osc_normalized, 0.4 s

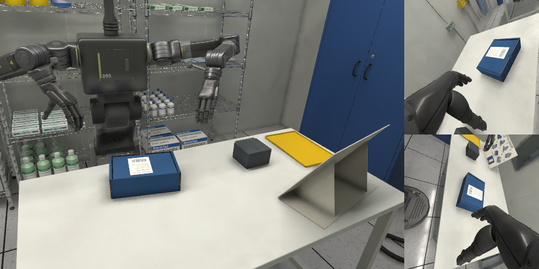R 389 -226 227, -3 -22 -98, 44 87 -21, 96, tips 15 -12 123, 21 102 125, 4 106 125, -13 107 122, -28 102 103. L 429 271 218, 0 0 -100, -80 60 0, 96, tips 15 12 123, 21 -104 125, 4 -107 126, -12 -107 122, -28 -104 102. Base. Camera 1394 -168 658, -81 37 -45, 39 92 6

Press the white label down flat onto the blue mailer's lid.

done
